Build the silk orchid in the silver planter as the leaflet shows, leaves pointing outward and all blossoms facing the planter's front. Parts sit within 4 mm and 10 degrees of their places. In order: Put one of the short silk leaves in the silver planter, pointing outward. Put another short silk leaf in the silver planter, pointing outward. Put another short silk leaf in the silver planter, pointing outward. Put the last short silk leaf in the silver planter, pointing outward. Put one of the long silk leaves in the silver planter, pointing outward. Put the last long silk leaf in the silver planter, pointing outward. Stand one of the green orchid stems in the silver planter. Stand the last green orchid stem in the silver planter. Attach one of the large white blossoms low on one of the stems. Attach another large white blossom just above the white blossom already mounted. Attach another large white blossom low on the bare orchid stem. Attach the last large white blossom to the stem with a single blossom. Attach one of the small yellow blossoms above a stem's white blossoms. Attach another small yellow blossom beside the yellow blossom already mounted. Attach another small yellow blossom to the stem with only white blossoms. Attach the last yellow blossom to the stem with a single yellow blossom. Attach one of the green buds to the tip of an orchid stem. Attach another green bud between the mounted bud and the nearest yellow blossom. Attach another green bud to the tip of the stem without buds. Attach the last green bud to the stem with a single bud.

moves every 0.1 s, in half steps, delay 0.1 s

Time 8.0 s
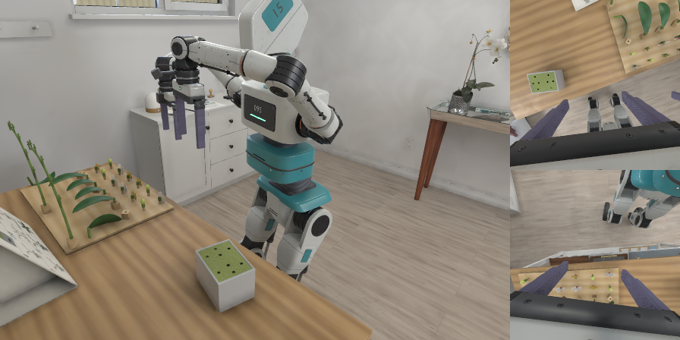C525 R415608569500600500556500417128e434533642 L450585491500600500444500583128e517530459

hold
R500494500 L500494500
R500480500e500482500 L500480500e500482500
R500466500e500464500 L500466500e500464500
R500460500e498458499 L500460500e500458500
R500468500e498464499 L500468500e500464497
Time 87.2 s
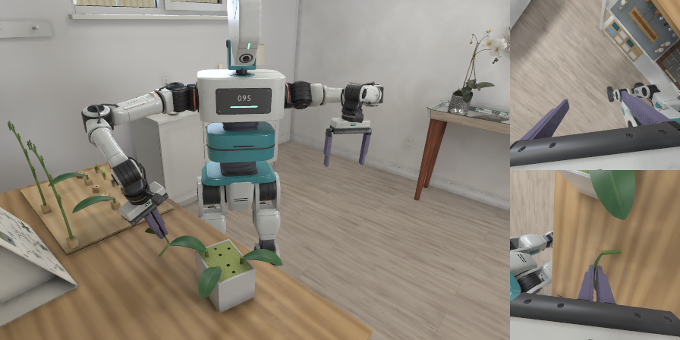C525 R432651465525591533433541439007e375575505 L583622534500600500402500483128e621570597

R590428491542558462500
R601432487540560455500
R610438479533560450500e492526514
R611446474526562447500e476530527
R609454470521562443500e469536537
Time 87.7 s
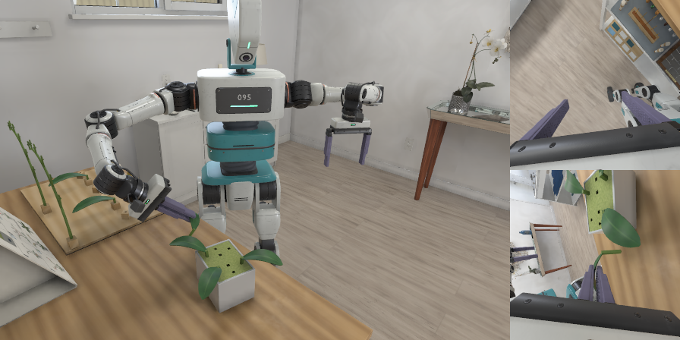C525 R460633461577556531442581498007e375581506 L583622533500600500402500483128e621569597

R601464467515562441500e467550546
R588476467508558443500
R570488471502554448500
R551502476497546458500
R535514481496534469500
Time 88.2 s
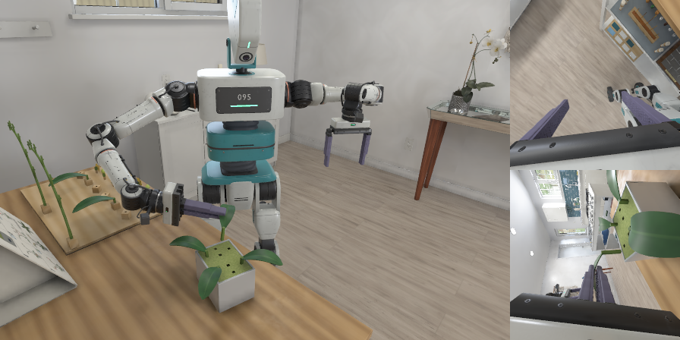C525 R482627453599509488493597522006e371598517 L583622534500600500402500483128e621570597

R520518490497520485500
R510516497498510493500
R503510500
hold
hold
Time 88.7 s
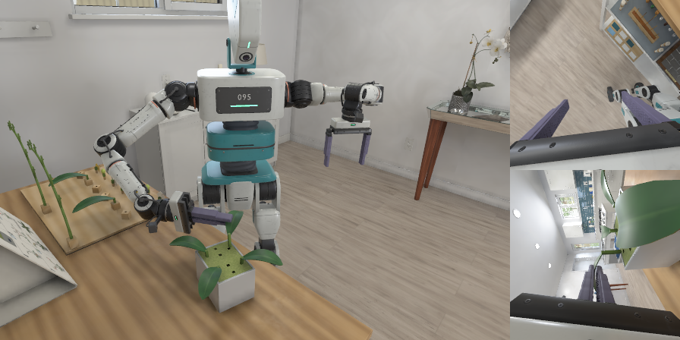C525 R484631451598501479504598521006e373605520 L583622534500600500402500483128e621570597

hold
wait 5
R500500500500500503500
R502502501499502504500
R502506501498502506500
R500512500
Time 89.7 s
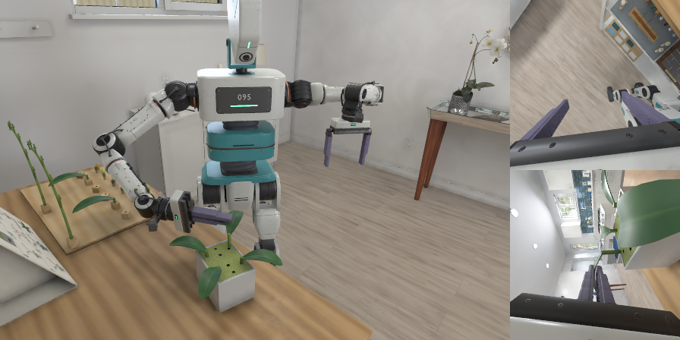C525 R484631451597504478501598520006e372604520 L583622534500600500402500483128e621570597

R501510498
R502510501
R500508500
R500510500
R500510500
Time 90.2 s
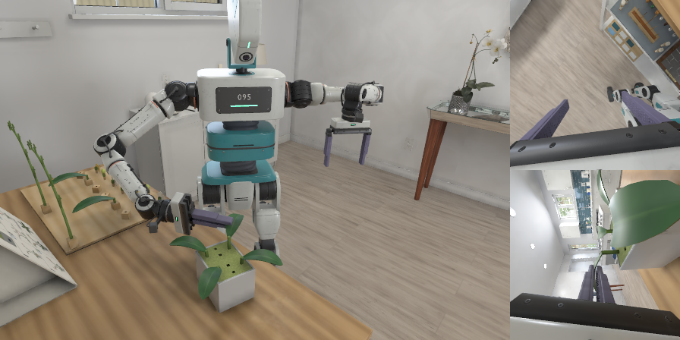C525 R485634451597504478500598520006e373605520 L583622534500600500402500483128e621570597

R500512500
R500512500
R500512500
R500512500
R502510501
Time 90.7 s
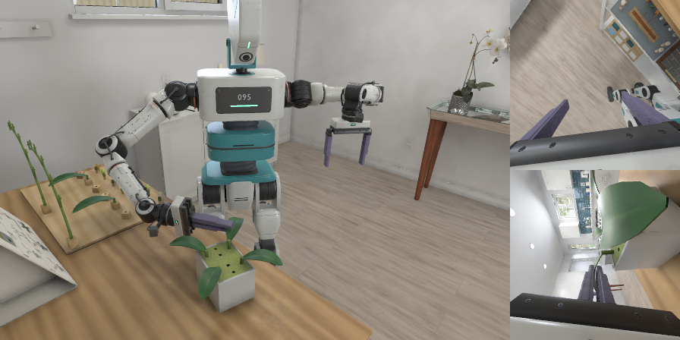C525 R484637451597504478500598520006e374607520 L583622534500600500402500483128e621570597

R500510500
hold
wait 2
R500500500500500500511
hold
hold
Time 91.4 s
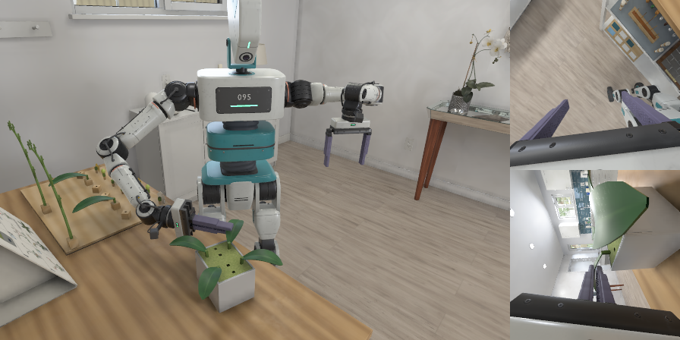C525 R484639451597504478500598520006e374608520 L583622534500600500402500483128e621570597

hold
hold
hold
R492500501
R472500506
R453500512496496502500
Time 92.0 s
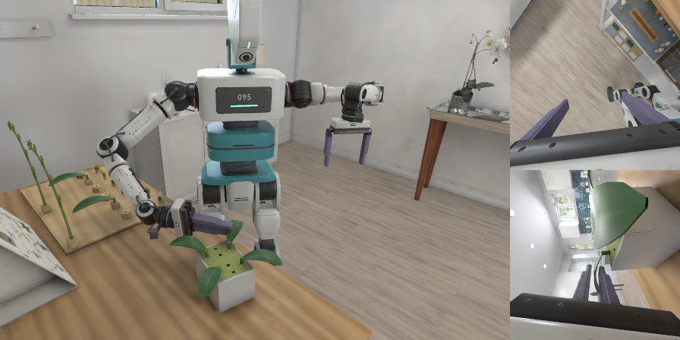C525 R483639452597504478500598520017e373607521 L583622534500600500402500483128e621570597

R437500517486490505500
R430502519470482510500
R431504520451470515500
R437504517436458521500
R442504516429454523500
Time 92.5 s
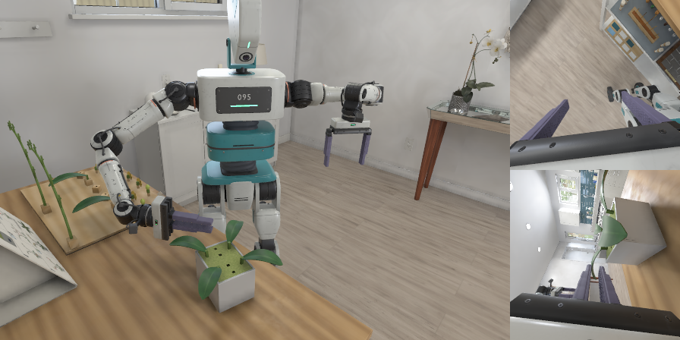C525 R465639456599509493490599491017e369602522 L583622534500600500402500483128e621570597

R445506516429452523540
R442508513429450523540
R440508509430448525540
R440508509432448526540
R438510505432448526540
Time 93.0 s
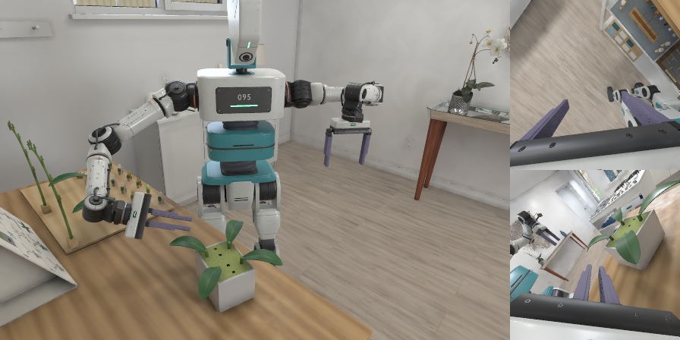C525 R449641459590537523491567427034e372595514 L583622534500600500402500483128e621570597

R435510503434446527521e496456482
R433510499437446530500e491454488
R430508496440446532500e487464500
R428508495440446535500
R426508491441446538500
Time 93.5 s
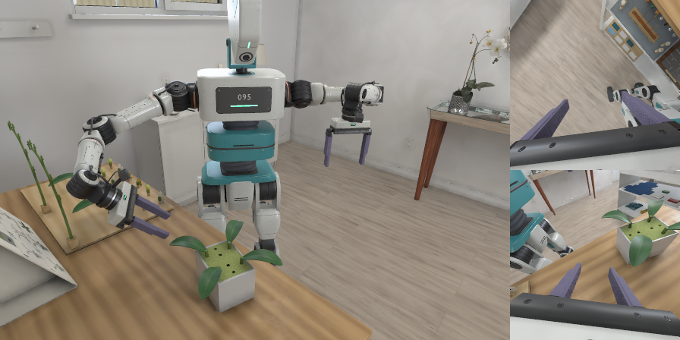C525 R431644459561575527525515404066e368585513 L583622534500600500402500483128e621570597

R424506487444446540500
R424504484447446545500
R422502483449448549500
R421500482451450551500
R417496479454454550500
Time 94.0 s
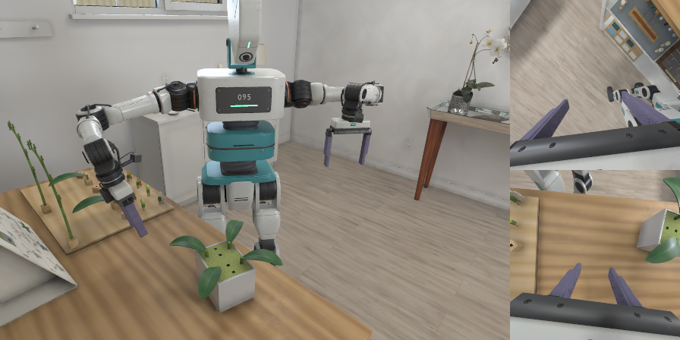C525 R410645455515599500570490429066e361578521 L583622534500600500402500483128e621570597

R413494478461462548500
R421494482472474536500
R437496487486486522500
R458496493494496511500
R481500498
